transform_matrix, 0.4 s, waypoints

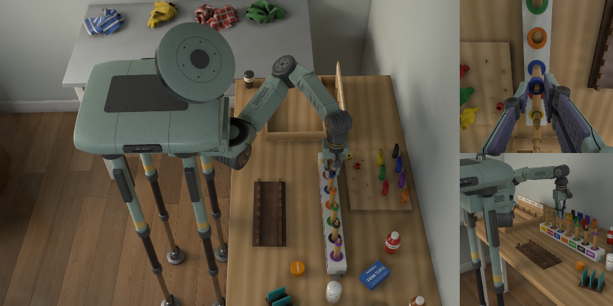R 579 -57 165, 0 0 -100, -100 0 0, 21. Base. Camera 363 -1213 1680, -8 63 -77, 100 3 -7
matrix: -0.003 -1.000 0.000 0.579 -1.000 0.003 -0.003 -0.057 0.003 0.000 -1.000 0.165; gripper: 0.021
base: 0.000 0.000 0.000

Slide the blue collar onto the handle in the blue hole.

matrix: -0.004 -1.000 0.000 0.579 -1.000 0.004 -0.003 -0.057 0.003 0.000 -1.000 0.156; gripper: 0.012
